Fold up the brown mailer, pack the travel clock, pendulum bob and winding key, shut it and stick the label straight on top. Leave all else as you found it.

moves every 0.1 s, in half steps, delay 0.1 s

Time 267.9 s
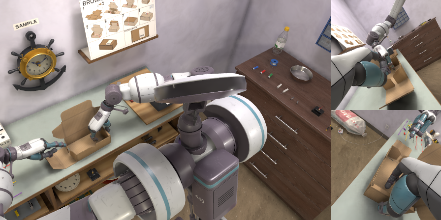C548 R455836500506600504425507434026t521524653i522587653m509556579e578759536 L404821455538586533435550443000t544404617i540364650m508450580e405765327

Rm500501500 Lt500501501i499500500
Lt499514515i495501501m500500501
Rm500500498 L498502502t494544533i489503502m500499505
Lt488575537i488505503m501499507
Lt484583522i487506502m501497510
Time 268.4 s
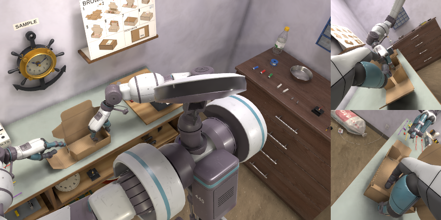C548 R455836500506600504425507434026t521525653i523587653m509556580e577759536 L404821456538586533435550443000t543418633i535365651m508450582e405765327

Lt483564505m501496508
Lt488541495
hold
hold
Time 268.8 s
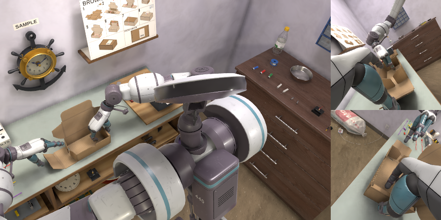C548 R455836500506600504425507434026t521525653i523587653m509555578e577759536 L404821455538586533435550443075t524504654i522371653m509446592e405765327

hold
Rt501515498i501493500 L507530511496500504500t499495501i499506502
Rt501516497i501492499 L519556521491500509500
L534560534489500511500t500495501
